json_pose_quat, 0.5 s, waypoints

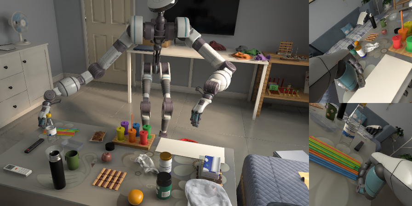R 487 -891 7, 7 -1 -100, 97 -25 7, 0, tips 24 44 133, 27 72 136, 9 54 93. L 799 209 219, 0 0 -100, -77 64 0, 21, tips 21 -37 153, 30 -79 155, 6 -79 155. Camera 2145 -167 967, -91 7 -41, 6 100 3
{"right": {"position": [0.487, -0.891, 0.007], "rotation": [0.027, 0.790, 0.612, 0.025], "gripper": 0.000, "thumb": [0.024, 0.044, 0.133], "index": [0.027, 0.072, 0.136], "middle": [0.009, 0.054, 0.093]}, "left": {"position": [0.799, 0.209, 0.219], "rotation": [0.000, 0.422, -0.906, 0.002], "gripper": 0.021, "thumb": [0.021, -0.037, 0.153], "index": [0.030, -0.079, 0.155], "middle": [0.006, -0.079, 0.155]}}

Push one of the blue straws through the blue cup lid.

{"right": {"position": [0.489, -0.871, 0.007]}, "left": {"gripper": 0.022}}
